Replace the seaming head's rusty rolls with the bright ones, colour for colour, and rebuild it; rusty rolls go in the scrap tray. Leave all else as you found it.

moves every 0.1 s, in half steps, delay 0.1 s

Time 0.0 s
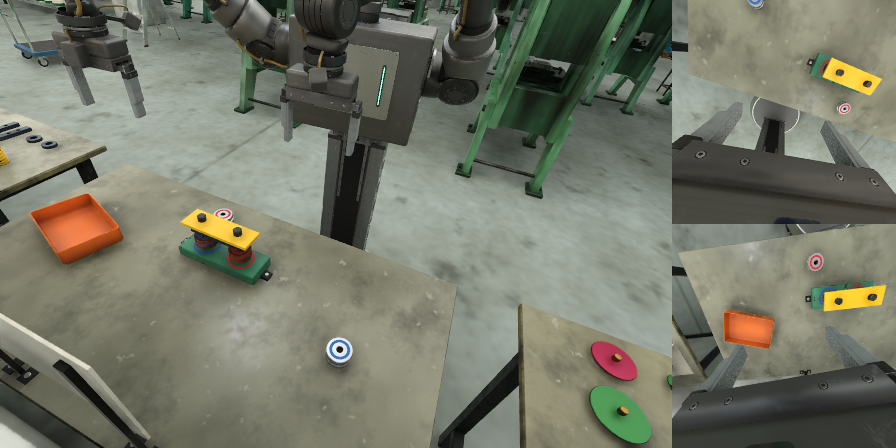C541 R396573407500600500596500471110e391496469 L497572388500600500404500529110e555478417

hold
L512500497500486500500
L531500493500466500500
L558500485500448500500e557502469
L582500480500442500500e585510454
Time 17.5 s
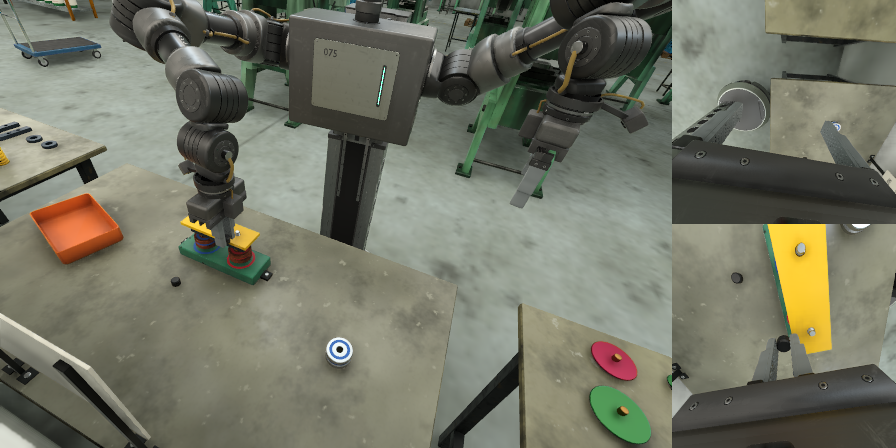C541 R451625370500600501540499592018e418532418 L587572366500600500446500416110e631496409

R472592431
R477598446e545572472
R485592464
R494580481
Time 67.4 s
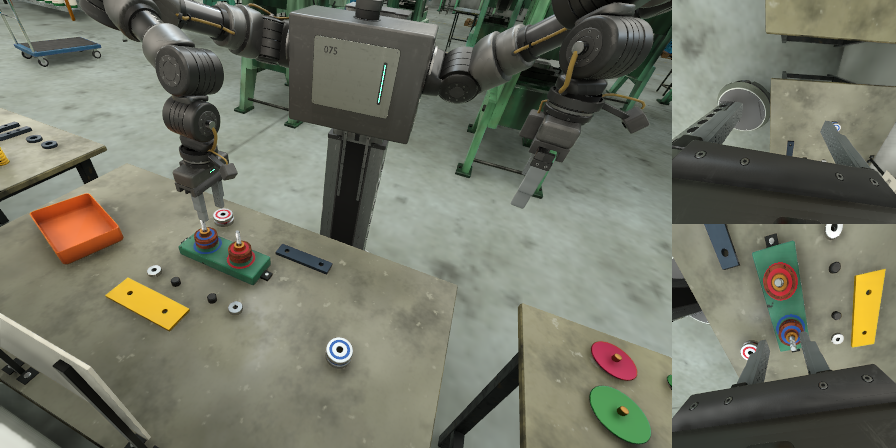C541 R438621391501600500460500408042e398527431 L587572366500600500446500416110e632495408

R486560499e491550491
R498564500
R500558500
R502544500
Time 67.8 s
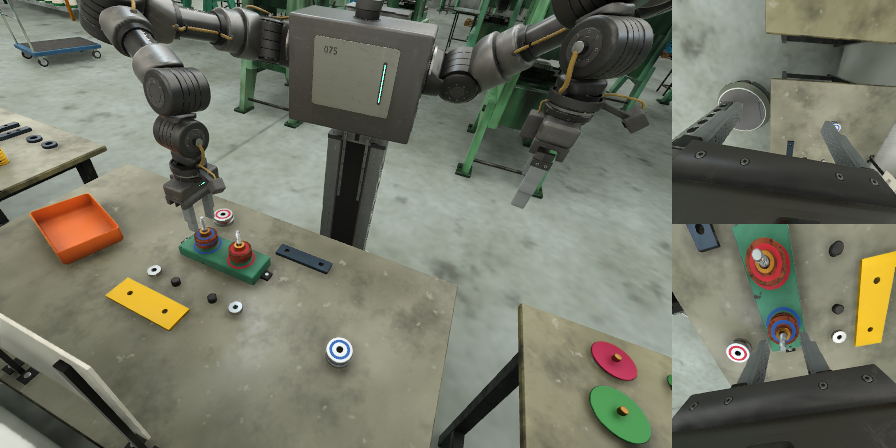C541 R433631391500600500460500408042e396535431 L587573366500600500446500416110e632495408

R502530500
R500514500
hold
hold
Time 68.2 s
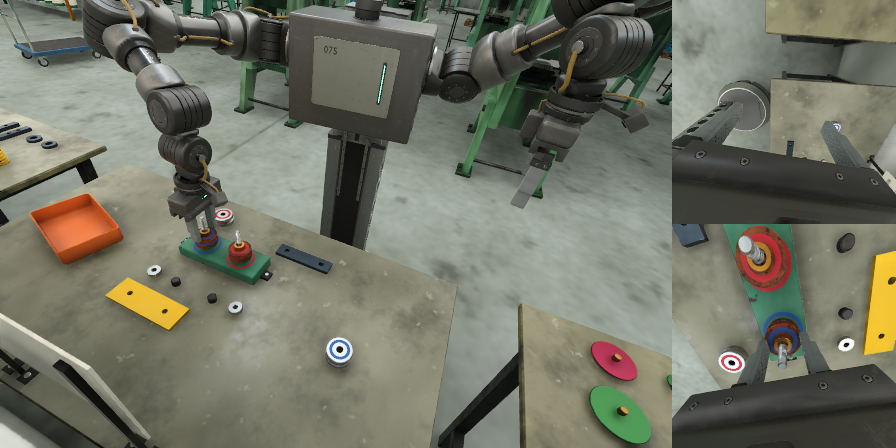C541 R433638391500600500460500408042e396540430 L587572366500600500446500416110e632495408

R500500500500500500460
R500500500500500500460
R500500500500500500460
R500500502500500500460
hold
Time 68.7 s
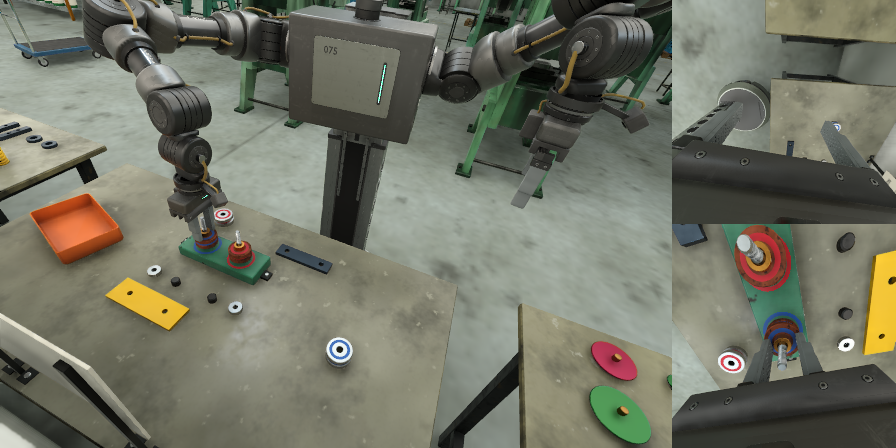C541 R433638391500600500460500408025e396540430 L587572366500600500446500416110e632495408

hold
hold
hold
R500476500
R500450498
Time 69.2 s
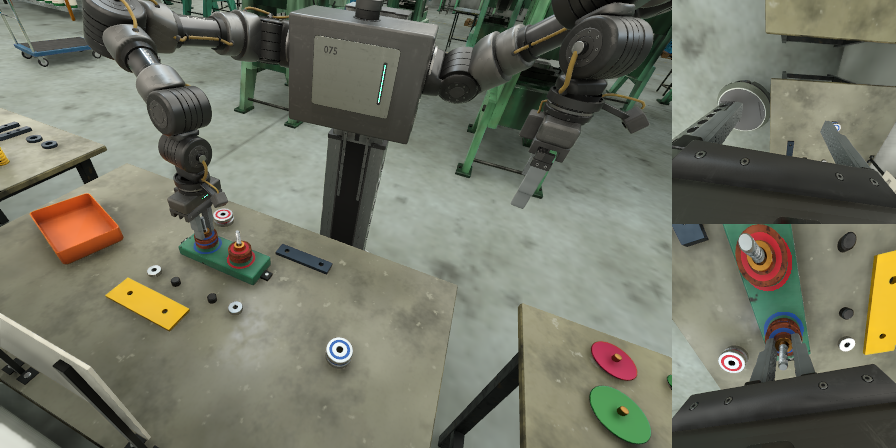C541 R433638392500600500460500408021e396540430 L587572366500600500446500416110e632495408

R500422498
R500414496
R501430486
R501462466
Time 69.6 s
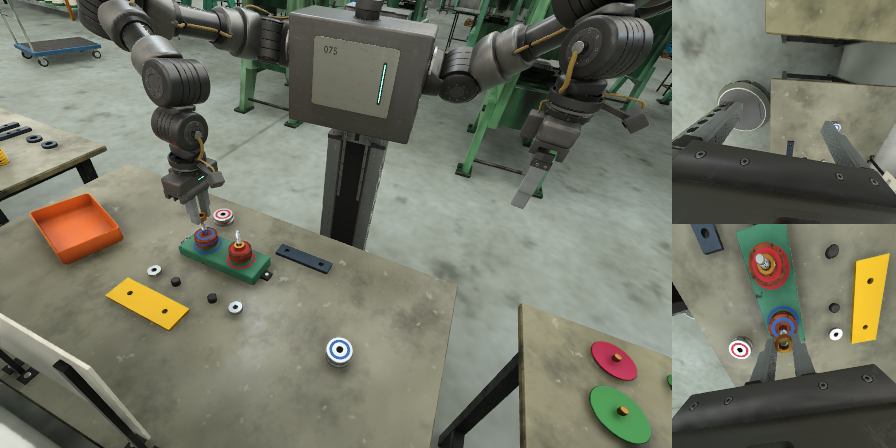C541 R433624391500600500460500408021e395532432 L587572366500600500446500416110e632495408

R500500440
R502528420
R500550410
R502566412
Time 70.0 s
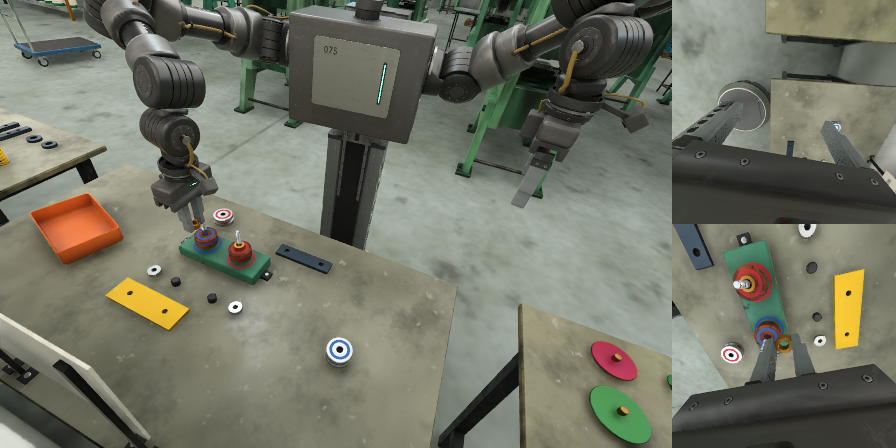C541 R433624379500600501460501408021e401531428 L587572366500600500446500416110e632495408

R502578418
R503586430
R499590448
R499588466
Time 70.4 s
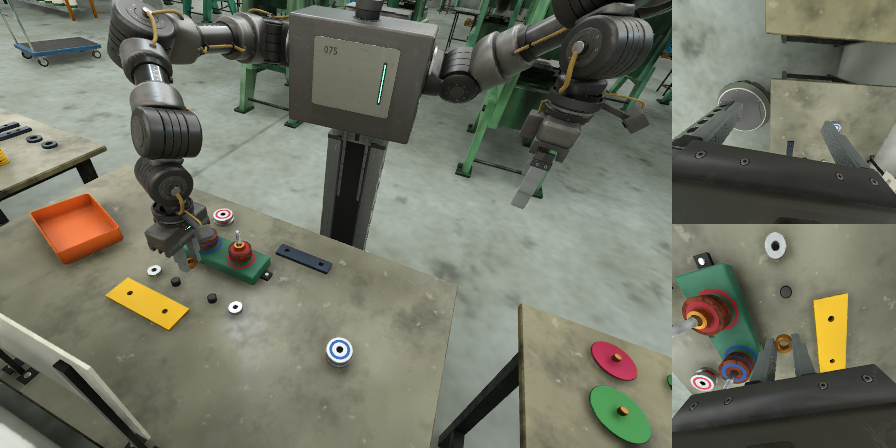C541 R434639364500600501460501408021e413542418 L587572366500600500446500416110e632495409

R500572484
R500554496
R500534500
R500524502
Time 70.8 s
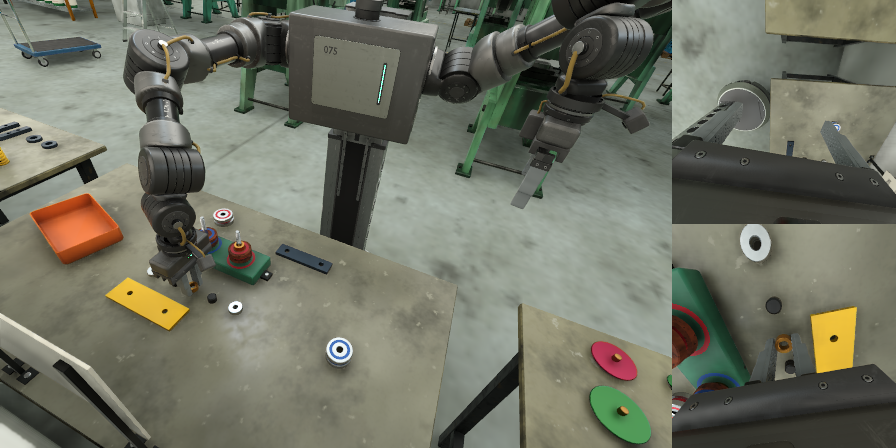C541 R434651361500600500460500408021e418553414 L587573365500600500446500416110e632495408

R500512500
R500506500500500500518
hold
hold
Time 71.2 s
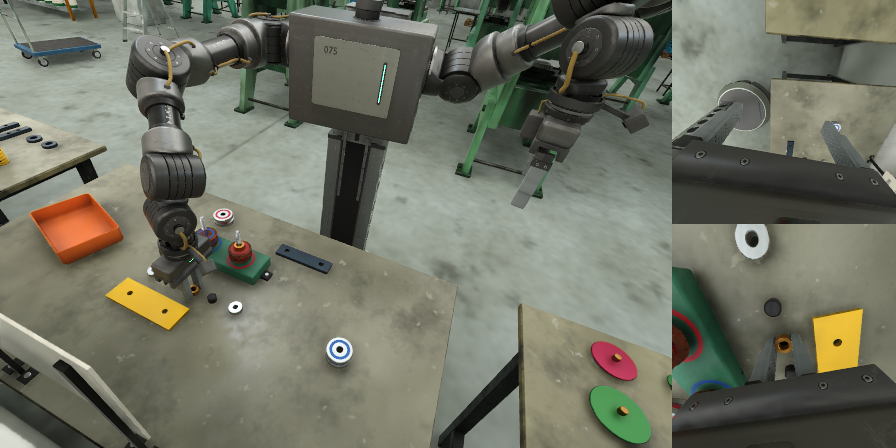C541 R434654361500600500460500408021e419555414 L587572366500600500446500416110e632495408

hold
hold
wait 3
R500482500
R500460502500500500504
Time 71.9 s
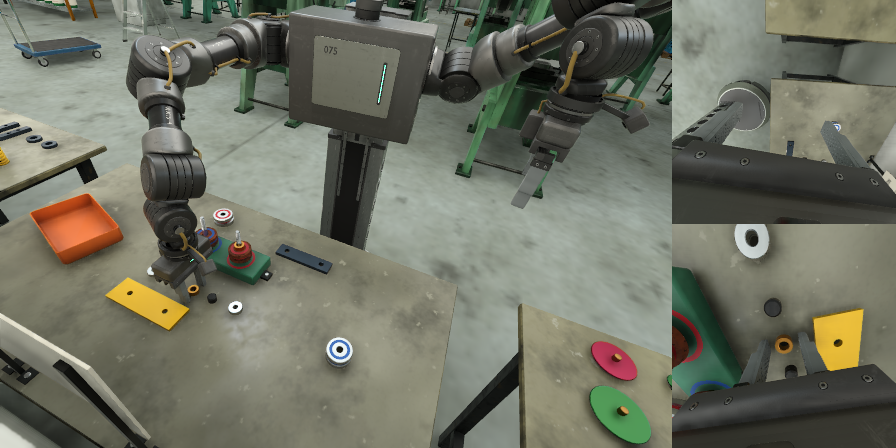C541 R434654361500600500460500408039e419555414 L587573366500600500446500416110e632495408

R505430507
R513412513e487430511
R528402527
R541406538
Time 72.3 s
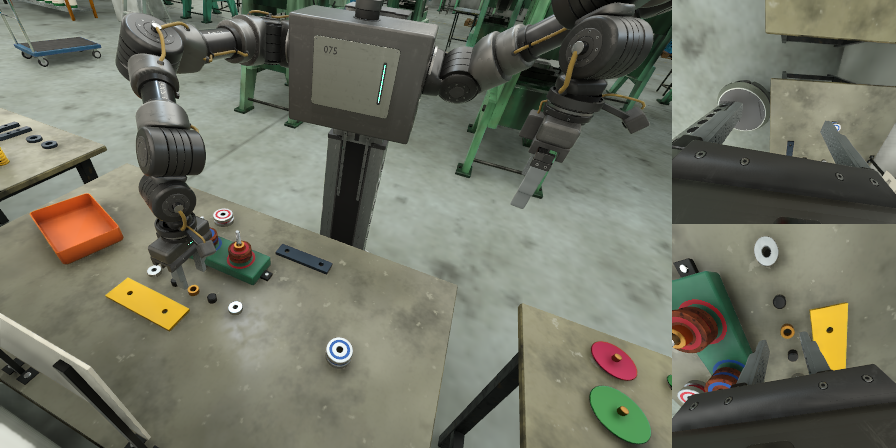C541 R435641363500600500460500408043e416547415 L587572365500600500446500416110e632495408

R553414553
R563426560
R566444564
R564462562
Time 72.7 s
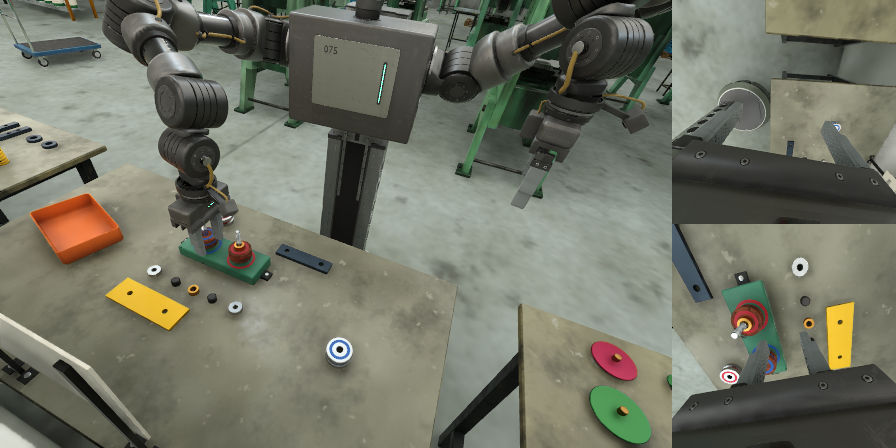C541 R445625372500600500460499408043e413534419 L587573366500600500446500416110e632495408

R553488551
R541512538
R522542520
R509560507
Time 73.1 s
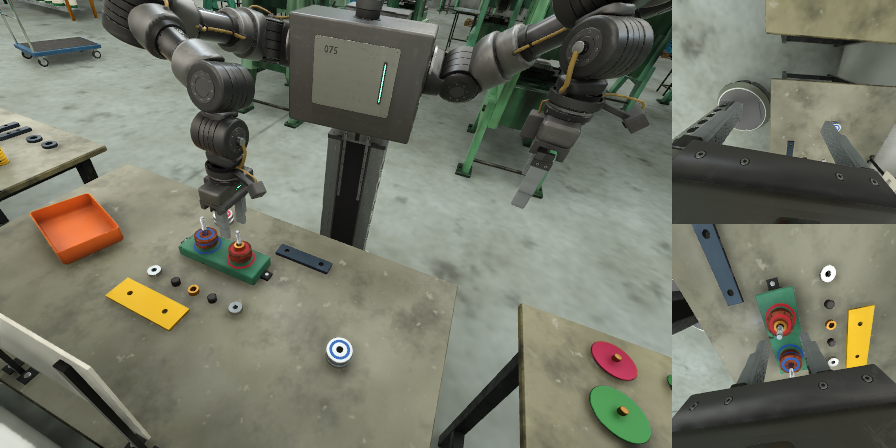C541 R455623381500600500460500408043e413531420 L587572366500600500446500416110e632495408

R502566502
R500558500
R500544500
R500528500
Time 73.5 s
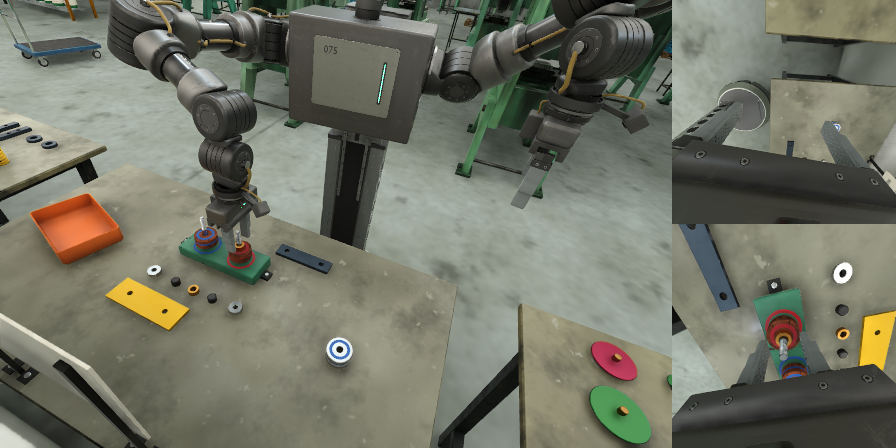C541 R456635382500600500460500408043e414539418 L587573365500600500446500416110e632495408

R500514502
hold
R500500500
R500500500500500500460
R500500500500500500460
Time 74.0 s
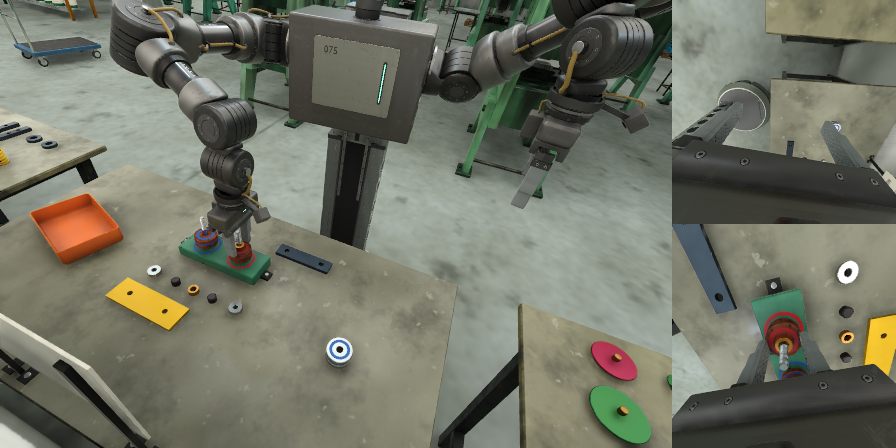C541 R456638382500600500460500408043e414542417 L587572366500600500446500416110e632495408

R500500500500500500460
R500500500500500500471
hold
hold
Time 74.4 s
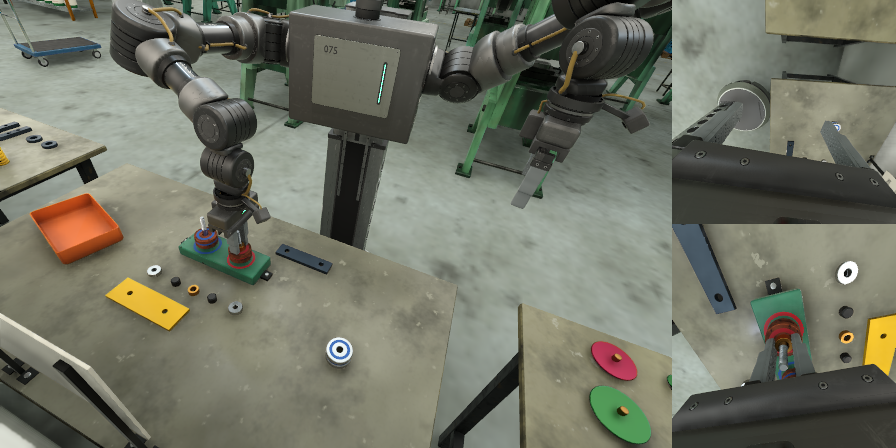C541 R456638382500600500460500408021e414542417 L587573366500600500446500416110e632495408

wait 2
R500476500 Le498506504
R500450500
R498422500
R500414502
R506432517e500442516
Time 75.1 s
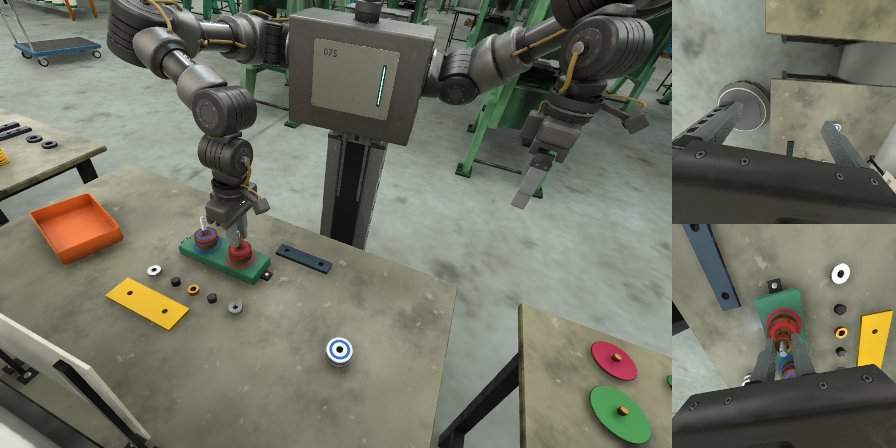C541 R456630382500600500460500408021e413537419 L587573365500600500446500416110e631496409

R515464534e503452514
R527504559e497482508
R533536575e494512499
R536562582
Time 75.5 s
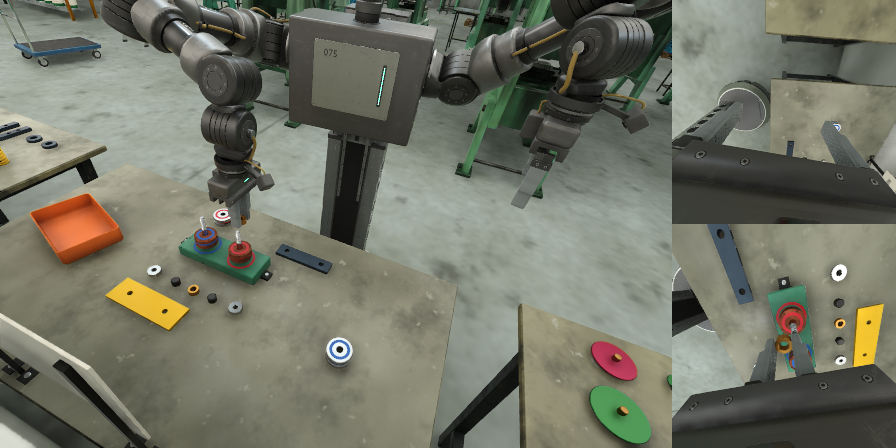C541 R458622387500600500460500408021e413529421 L587573366500600500446500416110e631496409

R533580577
R530592567
R525598553e510588477
R517590534
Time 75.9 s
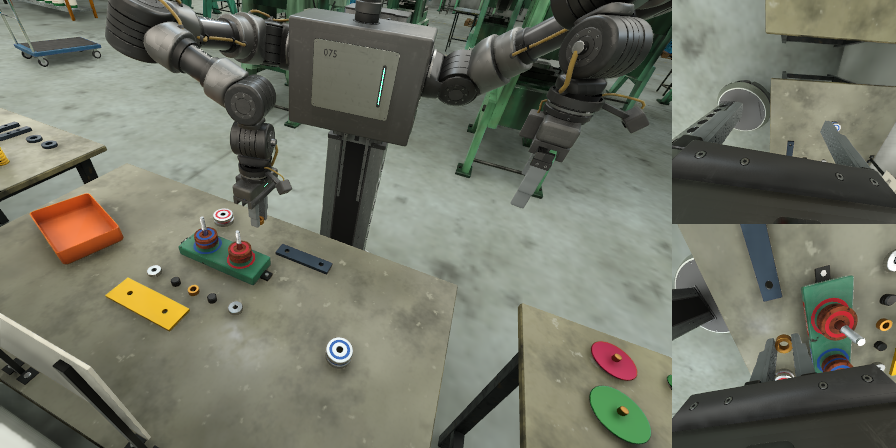C541 R465636402500600500460500408021e414538418 L587572366500600500446500416110e631496409

R508578519
R503558506
R500540504
R500522500
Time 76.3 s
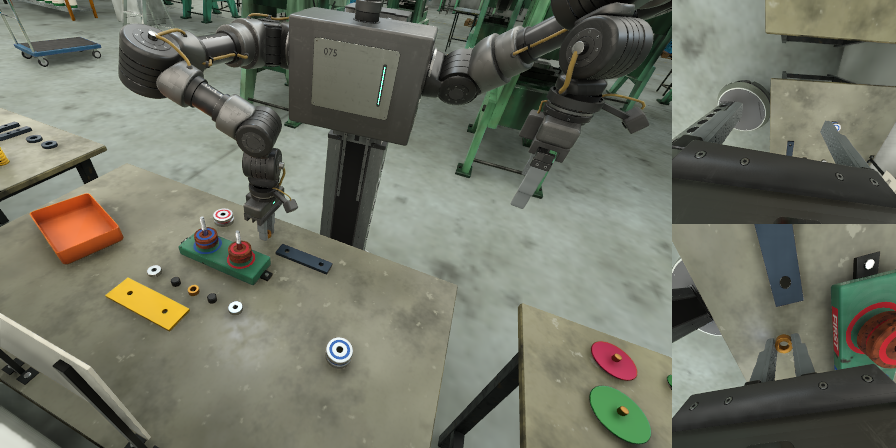C541 R467650407500600500460500408021e415552415 L587573366500600500446500416110e632496409

R500510500500500500518
hold
hold
hold
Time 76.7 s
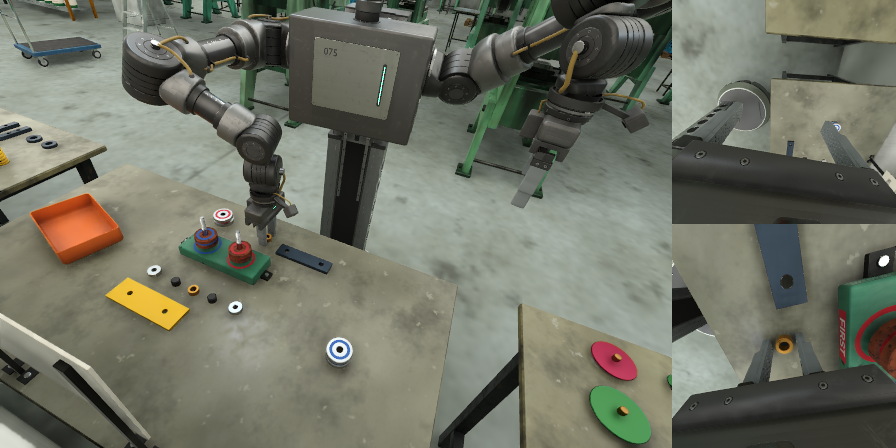C541 R467654407500600500460500408039e415554415 L587572366500600500446500416110e632496409

hold
hold
R500478500
R498454500500502500533
R492420495500506500500
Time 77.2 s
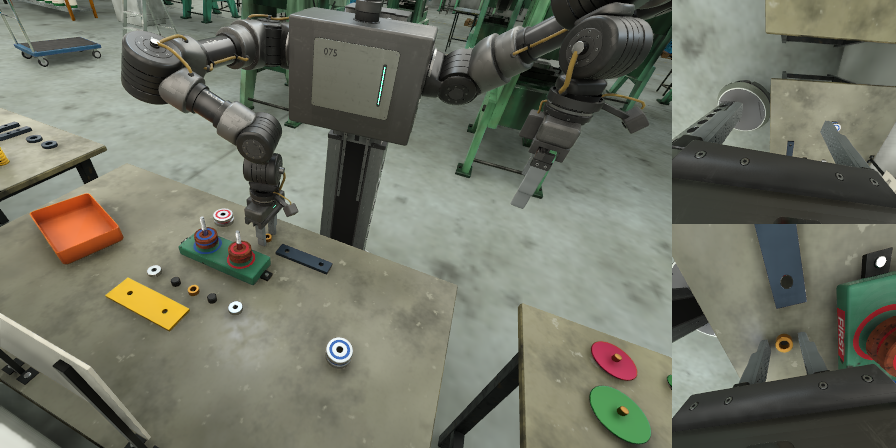C541 R467652407500600500460500408039e415554415 L587573366500600500446500416110e632496409

R481400492500510500500
R463390483500514500500
R440396474500516500500e449416547
R421414464500518500500e441432555
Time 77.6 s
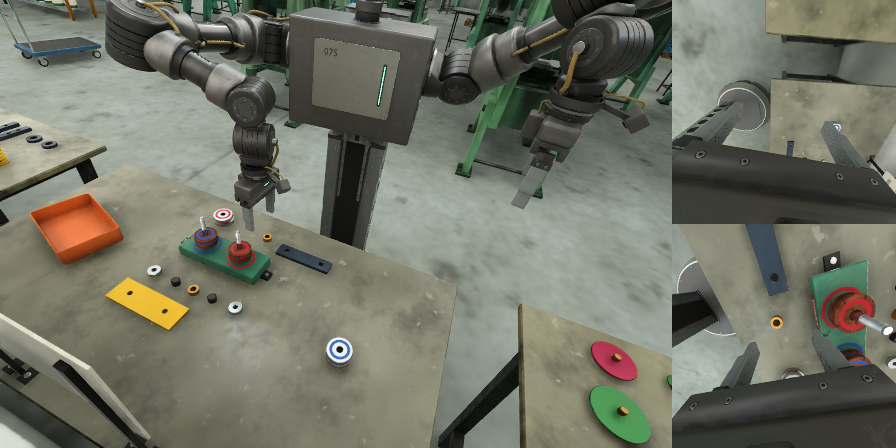C541 R462633405500600500454500411072e411540419 L587573366500600500446500416110e631496409

R406434457500518500500e438452556
R396460452500520500500e445476549
R394482452500518500500
R411510460500516500500
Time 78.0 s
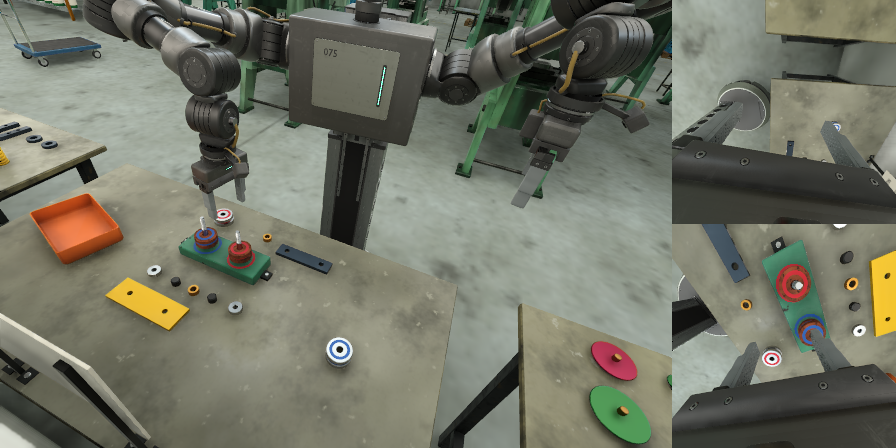C541 R444622396500600500443500418072e400530429 L587572366500600500446500416110e631496409

R437534470500512500500
R465564485
R488582495
R500582500
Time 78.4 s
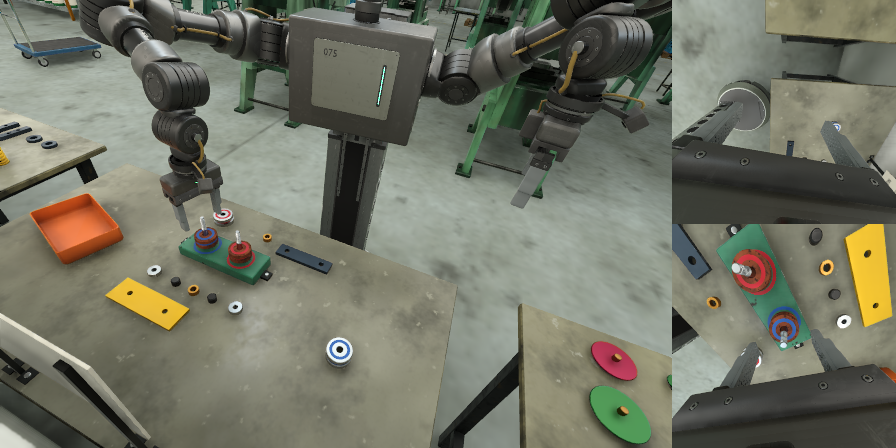C541 R433629392501600500438501422072e395535432 L587572366500600500446500416110e631496409

R502570500
R500550500
R500532500
R500514500
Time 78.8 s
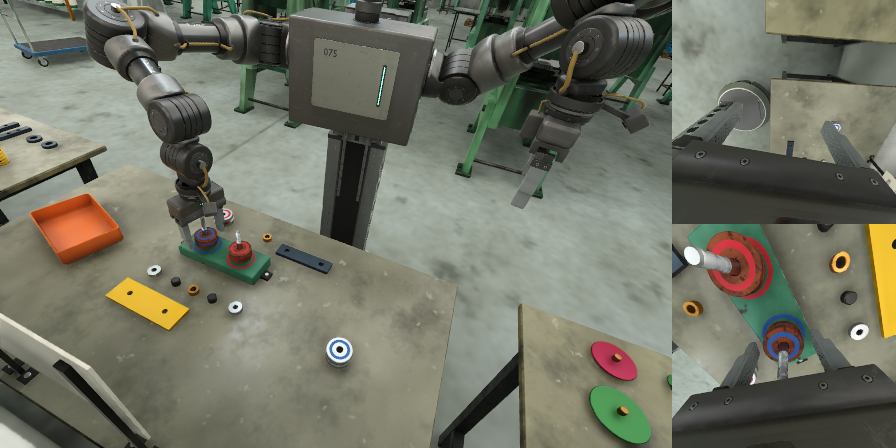C541 R433642392500600500438500422072e395544430 L587572366500600500446500416110e631496409

hold
hold
R500500500500500500460
R500500500500500500460
R500502500500500500460
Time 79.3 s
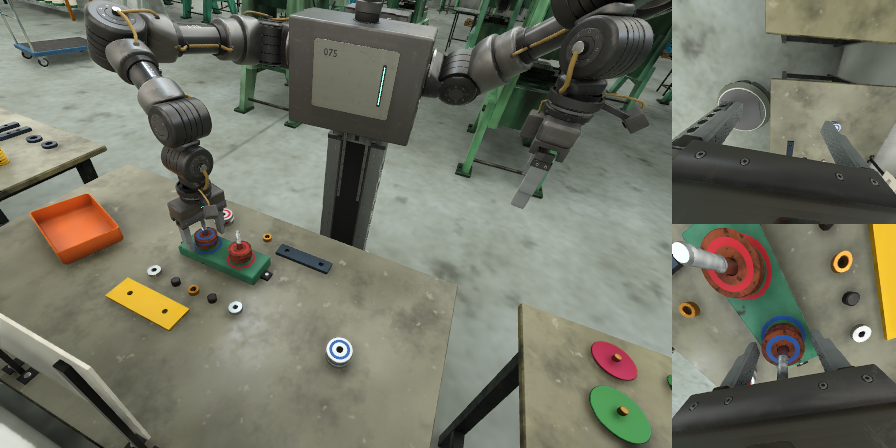C541 R433643391500600500438500422072e395546430 L587572366500600500446500416110e631496409

R500500502500500500460
R500500500500500500460
R500500500500500500490
R500500500500500500490
R500500500500500500490
hold
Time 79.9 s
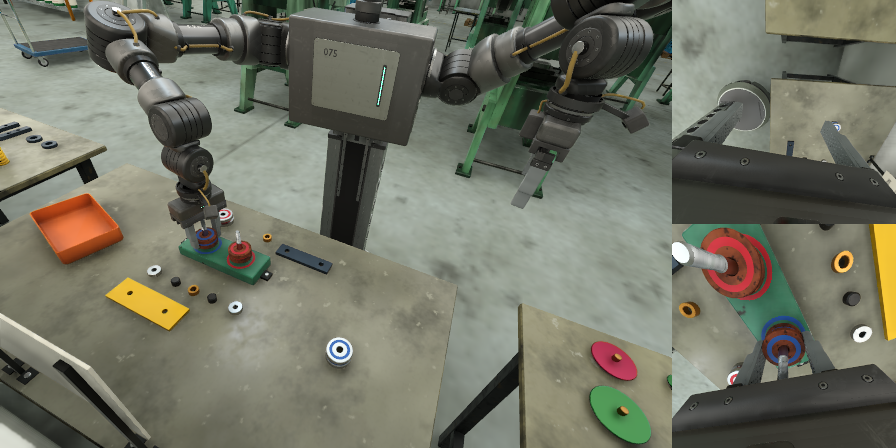C541 R433643392500600500438500422050e395546430 L587572366500600500446500416110e631496409

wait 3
R500482500
R500462500
R500428500e501446510
R500402500
R500386500
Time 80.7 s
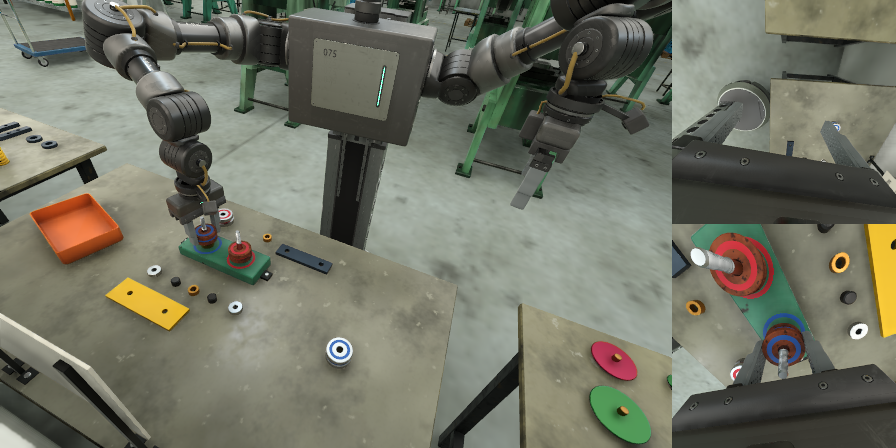C541 R433639392501600501438501422050e395542430 L587573365500600500446500416110e631496409

R496396500
R474424504
R447454509
R412480516
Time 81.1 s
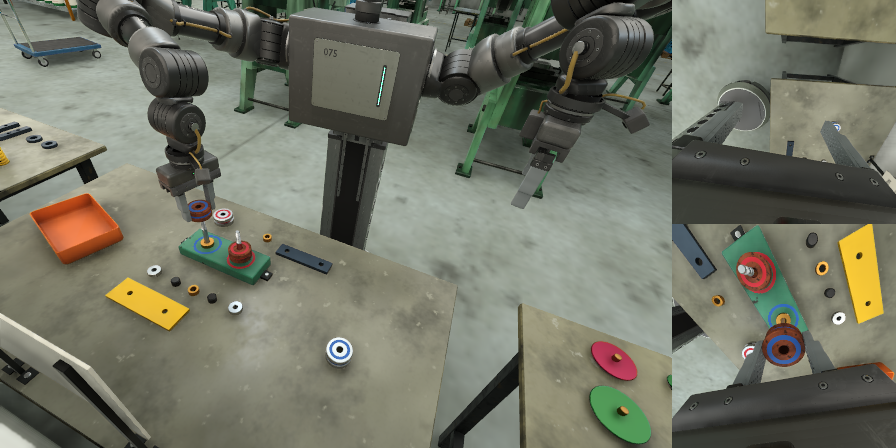C541 R433622392501600500438500422050e394531435 L587572365500600500446500416110e631496409

R390502520
R375512522
R373514526e450510564
R375512524500500502500e458508558
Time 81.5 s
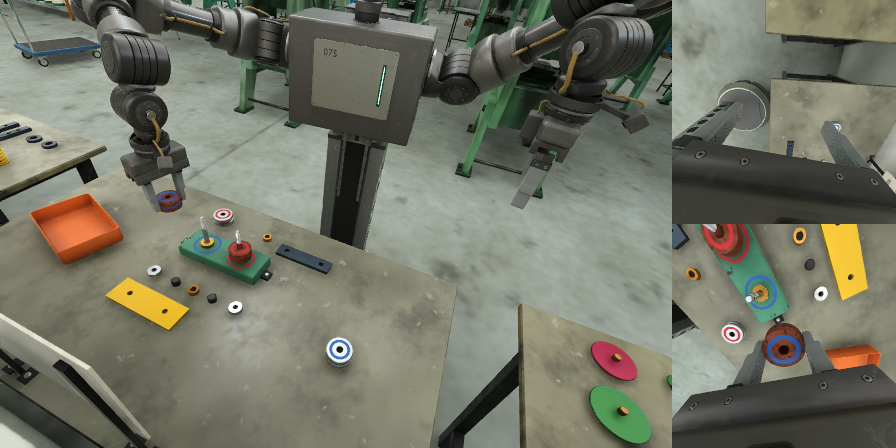C541 R413620395501600500438501422050e384531445 L587573365500600500446500416110e631496409

R375512524e463510555
R377516523e467516547
R375518522e472518542
R375522522e479518532
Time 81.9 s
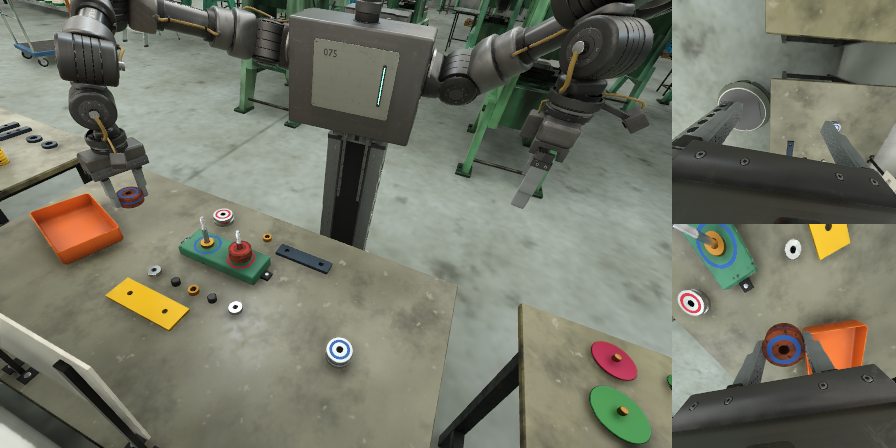C541 R392623399500600500438500422050e377534456 L587572366500600500446500416110e631496409

R377524523e483516527
R379526523
R381528523
R390532520e494538495
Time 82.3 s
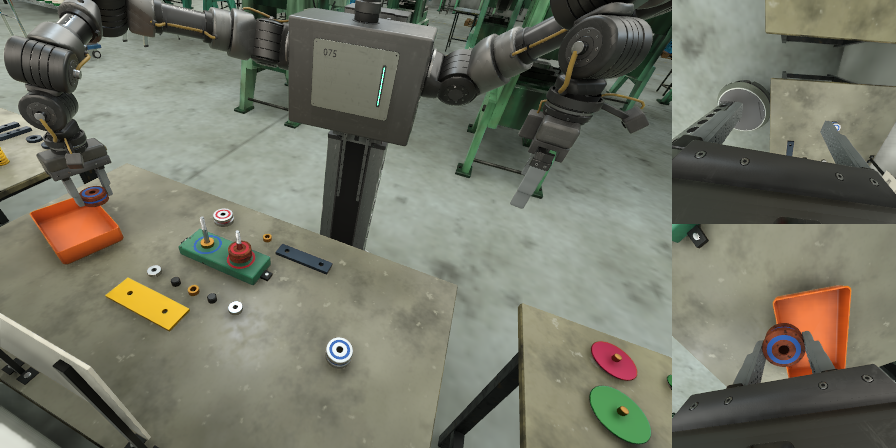C541 R365628404501600500438501422050e373537461 L587572366500600500446500416110e631496409

R402534517e497542492
R428536513
R455530508
R482516502
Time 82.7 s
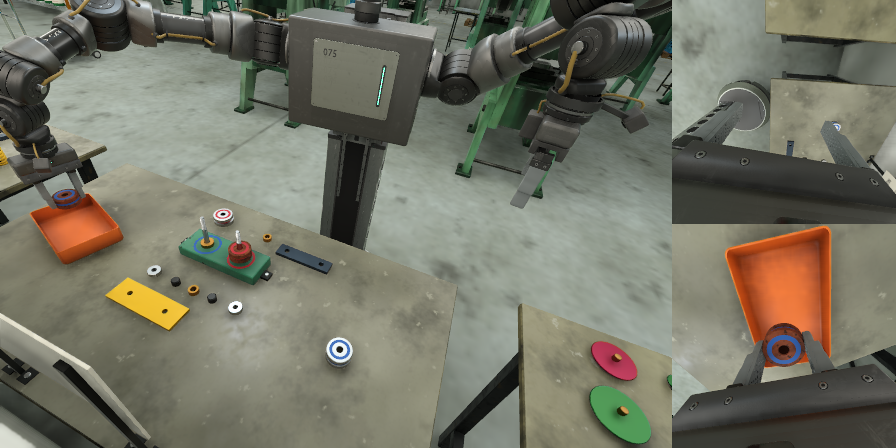C541 R346635408501600500438500422050e372545460 L587572365500600500446500416110e631496409

hold
R502496500
hold
hold
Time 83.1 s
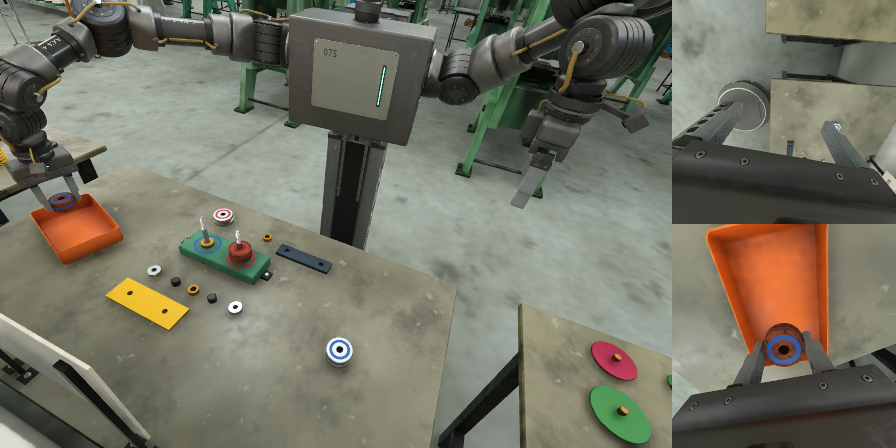C541 R343638409500600500438500422050e373547459 L587572365500600500446500416110e631496409

hold
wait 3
R502518498
R502540496
R502558498
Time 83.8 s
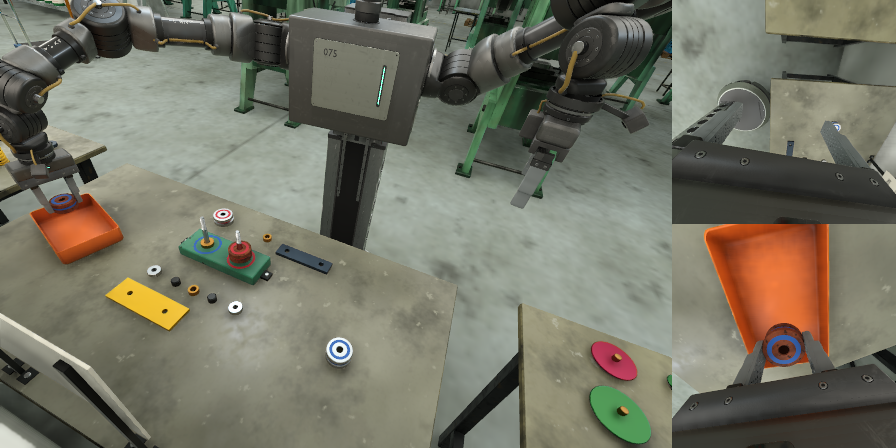C541 R344640408500600500438500422050e373547459 L587572366500600500446500416110e631496409

R502560498
R502548500
R500530500
R500510500
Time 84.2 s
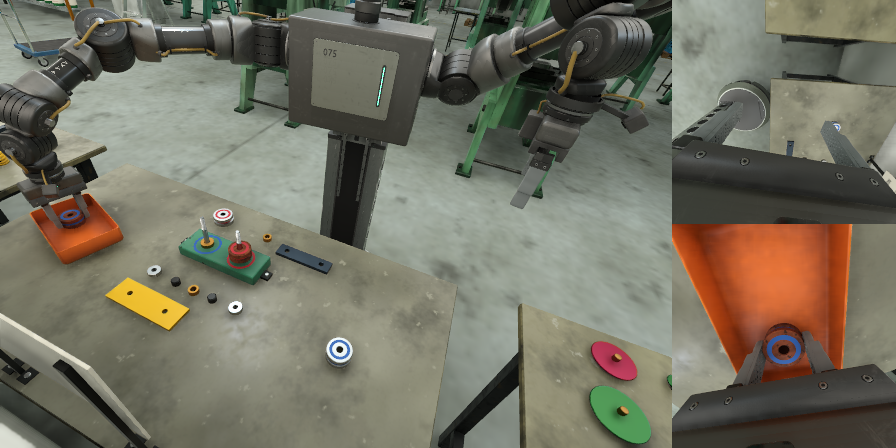C541 R344651408500600500438500422050e373554456 L587572365500600500446500416110e631496409

R502504500500500500516
hold
R500502502
hold
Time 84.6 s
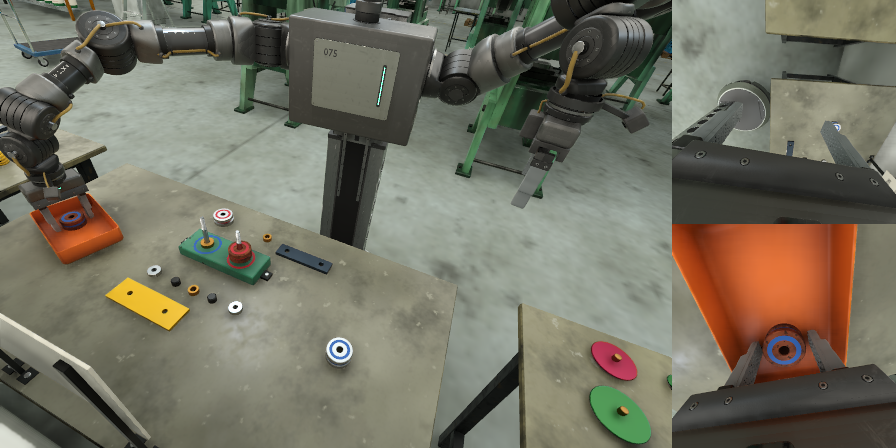C541 R344652408500600500438500422064e374556456 L587572366500600500446500416110e631496409

hold
R500500500
hold
hold
R500486500
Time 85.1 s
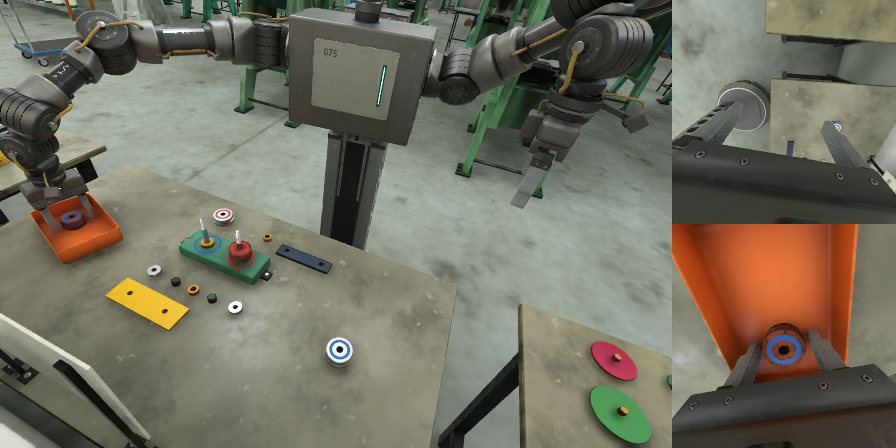C541 R344652408500600500438500422066e374556456 L587572366500600500446500416110e631496409

R500470500
R500450500
R504440500
R517436492
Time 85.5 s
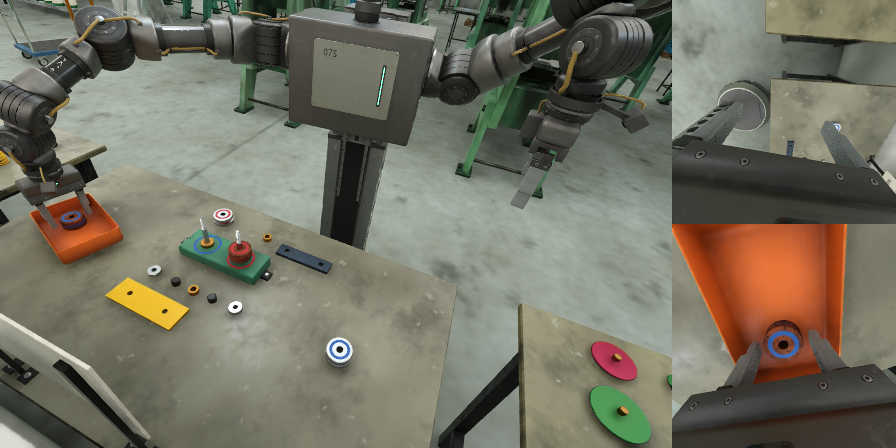C541 R344647408500600500438500422066e373553457 L587572366500600500446500416110e631496409

R536442483
R563448468
R584452458
R597458451
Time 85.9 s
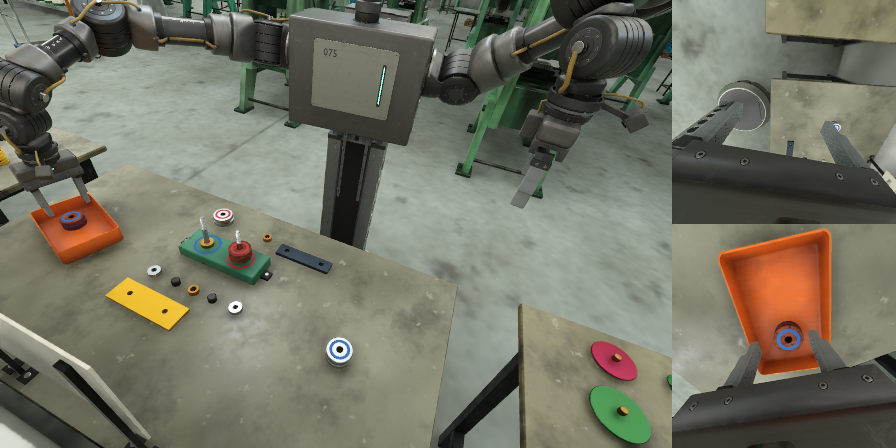C541 R350636405500600500438500422066e373545458 L587572366500600500446500416110e631496409

R601462451
R603468451
R603470449
R603474449
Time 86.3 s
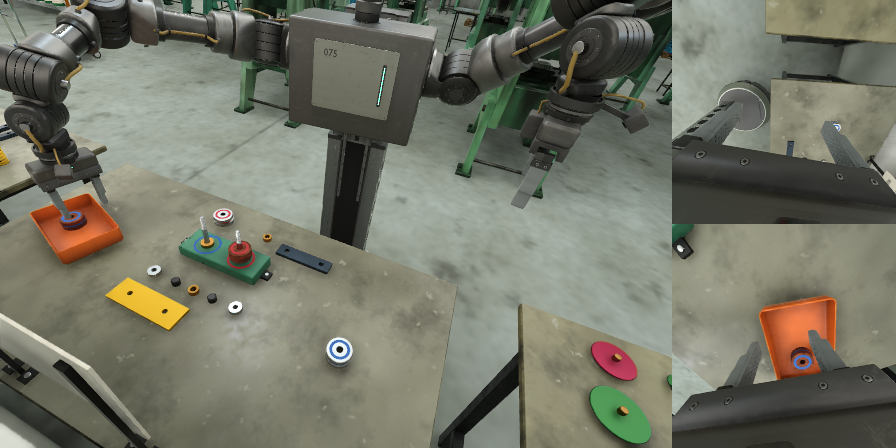C541 R369629395500600500438500422066e377541453 L587573366500600500446500416110e631496409

R605476448e539480451
R605480450e543482448
R605480448e551476445
R605482448e558474443
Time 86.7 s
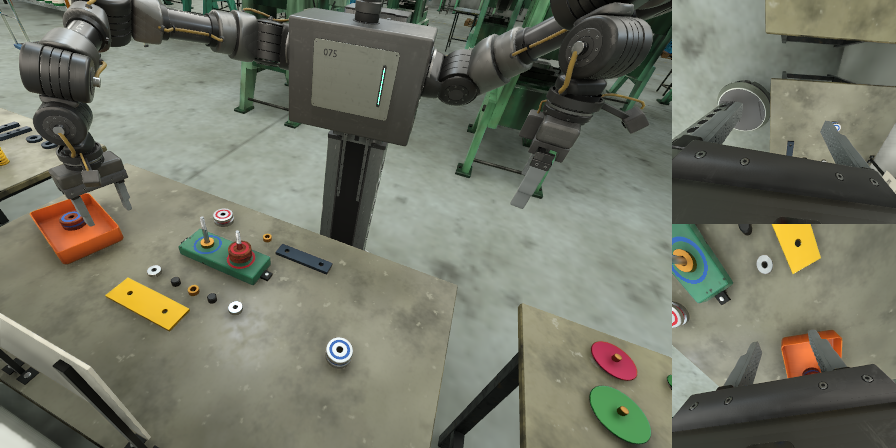C541 R388624386500600500438500422066e384537444 L587573366500600500446500416110e631496409

R605484448e562480442
R607488448e564490442
R603490449e566494444
R595494455
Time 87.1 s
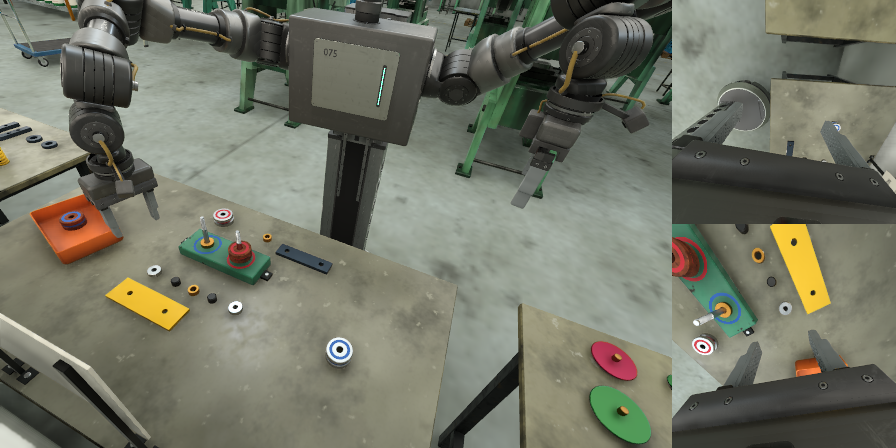C541 R409621375500600500438500422066e395534432 L587572366500600500446500416110e631496409

R584494460
R567498468
R546498476
R523500488
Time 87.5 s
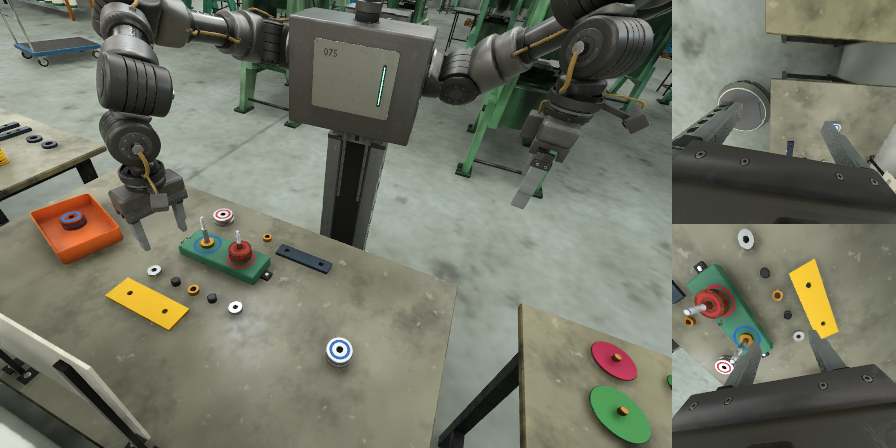C541 R425620367500600500438500422066e407533423 L587573366500600500446500416110e631496409

hold
hold
hold
hold
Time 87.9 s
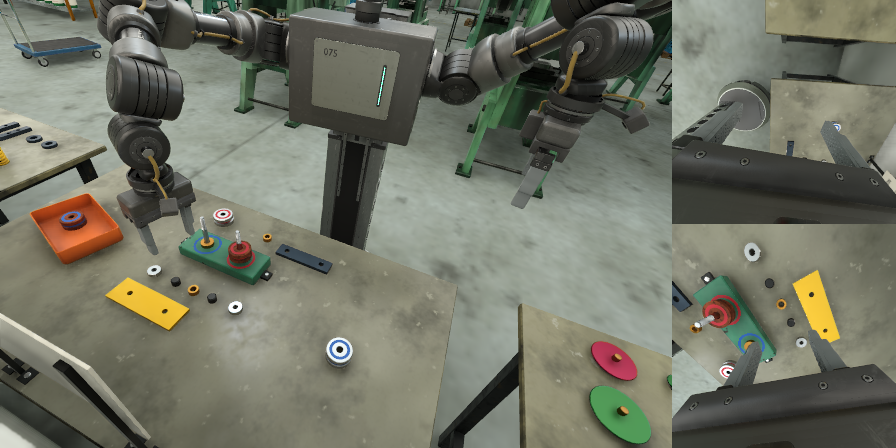C541 R428620366500600500438500422066e410534421 L587573366500600500446500416110e631496409

hold
hold
R498500500
hold
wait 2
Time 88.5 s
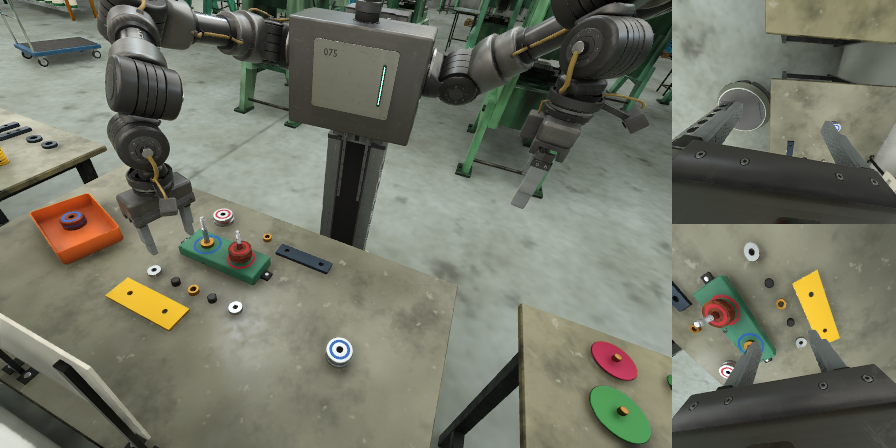C541 R428620365500600500438500422066e410534421 L587572366500600500446500416110e631496409

B500500501
B502500510
B506500526
R502500498 L504500500 B511500545
R506500497 B514501558
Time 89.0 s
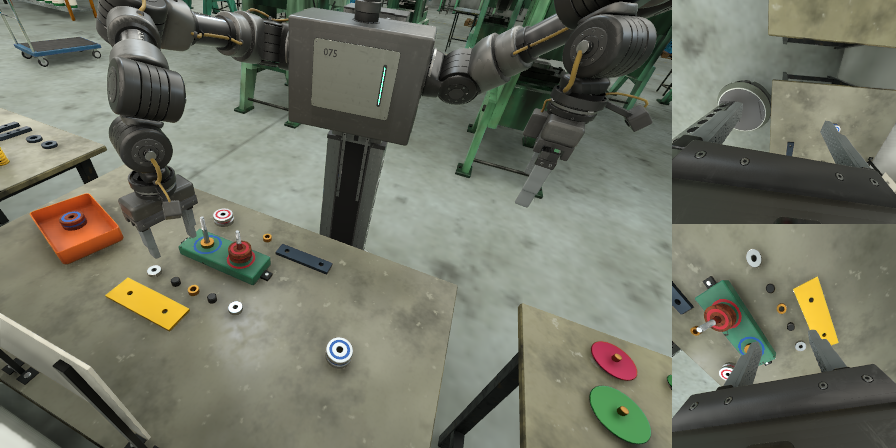C541 R431620362500600500440500420066e412534417 L590572367500600500449500414110e634496411

B515501565
B515501564
R500498502 B513501556
B510500543
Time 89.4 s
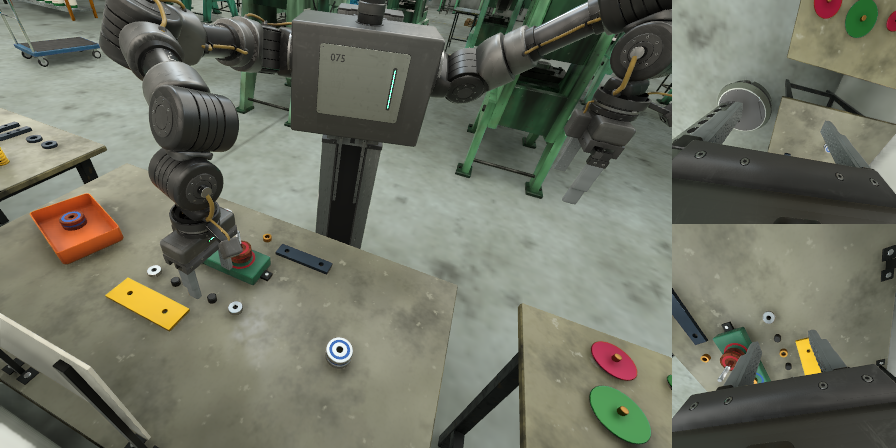C541 R457620341500600500455500410066e427534392 L613573374500600500465500406110e647496426

B506500525
R496500502
R494500501 L494498499
hold
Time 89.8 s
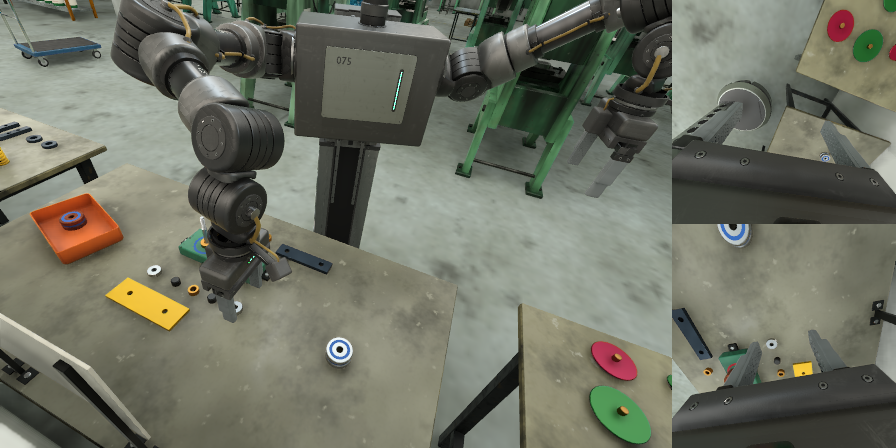C541 R470620333500600500463500407066e436534381 L622573380500600500473500404110e652496434

hold
hold
hold
R514512499500500500506
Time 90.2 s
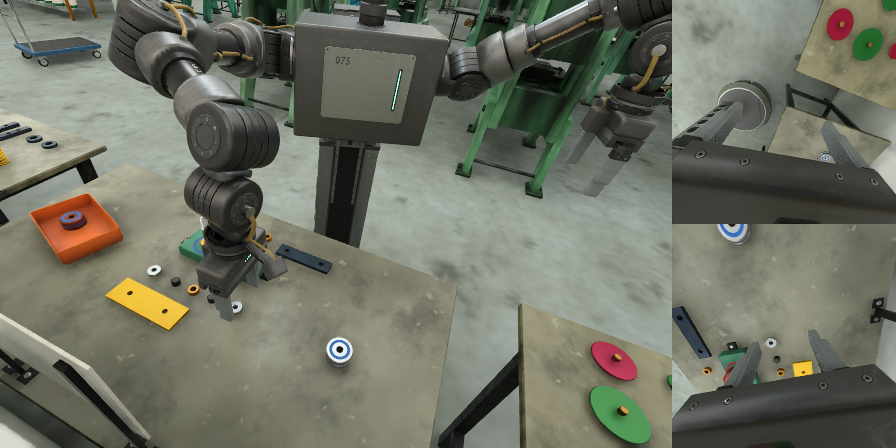C541 R469620333500600500463500407066e435534382 L621572380500600500473500404110e651496434

R530524497
R559540493
R581546490
R604548488
